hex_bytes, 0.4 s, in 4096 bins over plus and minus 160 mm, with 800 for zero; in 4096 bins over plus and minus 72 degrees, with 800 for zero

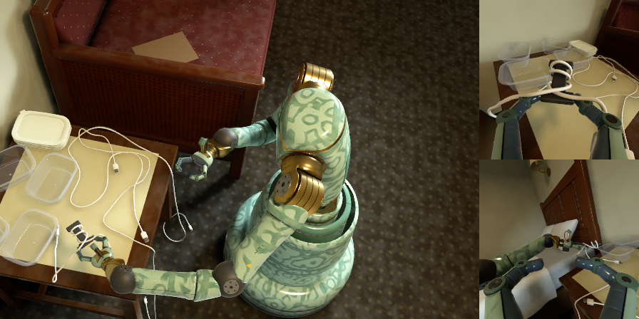R -19 1213 657, -63 -15 -76, -77 22 60, 30, tips 0 -20 85, 0 20 85. L -255 1315 500, -64 40 66, 71 -3 71, 32, tips 0 20 96, 0 -23 96. Camera 1447, 9 86 50, 99 -10 0

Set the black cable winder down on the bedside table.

800800800800800800A3B8008008008008008004E59C07E37D079C821CAF800800800800800800
